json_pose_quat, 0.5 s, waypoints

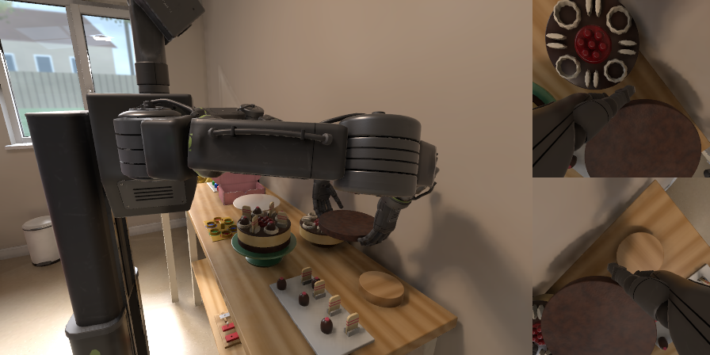R 557 -72 184, -20 89 -41, 9 -40 -91, 11, tips 58 74 73, 25 94 100, 5 101 106, -16 95 101, -36 81 87. L 535 30 182, 21 -89 -41, 9 -40 91, 11, tips 58 -74 73, 25 -94 99, 5 -101 105, -16 -94 100, -35 -81 87. Base. Camera 139 -631 486, 24 93 -27, 97 -25 0
{"right": {"position": [0.557, -0.072, 0.184], "rotation": [0.540, -0.835, -0.093, 0.061], "gripper": 0.011, "thumb": [0.058, 0.074, 0.073], "index": [0.025, 0.094, 0.100], "middle": [0.005, 0.101, 0.106], "ring": [-0.016, 0.095, 0.101], "little": [-0.036, 0.081, 0.087]}, "left": {"position": [0.535, 0.030, 0.182], "rotation": [0.542, 0.833, 0.093, 0.063], "gripper": 0.011, "thumb": [0.058, -0.074, 0.073], "index": [0.025, -0.094, 0.099], "middle": [0.005, -0.101, 0.105], "ring": [-0.016, -0.094, 0.100], "little": [-0.035, -0.081, 0.087]}, "base": [0.000, 0.000, 0.000]}

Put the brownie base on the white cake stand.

{"right": {"position": [0.519, 0.041, 0.249], "rotation": [0.539, -0.831, -0.114, 0.077], "gripper": 0.010, "thumb": [0.057, 0.073, 0.073], "index": [0.025, 0.093, 0.101], "ring": [-0.016, 0.093, 0.101]}, "left": {"position": [0.493, 0.143, 0.247], "rotation": [0.540, 0.830, 0.113, 0.076], "gripper": 0.010, "index": [0.024, -0.093, 0.100], "ring": [-0.015, -0.092, 0.101]}}
